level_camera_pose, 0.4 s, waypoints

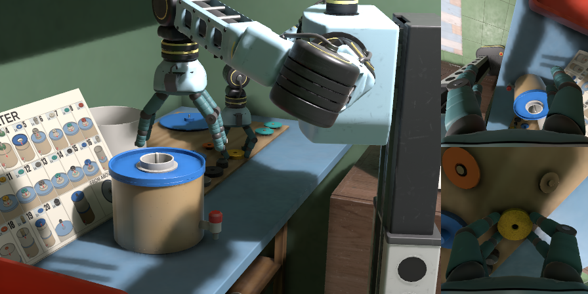R 45 618 1835, 0 100 0, 98 0 18, 45, tips 19 -30 131, 19 31 131, -19 29 131, -19 -28 131. L -63 344 1091, 0 100 0, -99 0 13, 112, tips 18 66 131, 19 -66 131, -19 -66 131, -19 66 131. Base. Camera 640, 0 31 95, 100 -1 0
R511654709500600500598500518045t500500500i500500500m500500500r500500500 L484586523500600500401500513112t500500500i500500500m500500500r500500500 B500500500

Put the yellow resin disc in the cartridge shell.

R511655709500600500598500518026t500509498i500485497m500486497r500514497
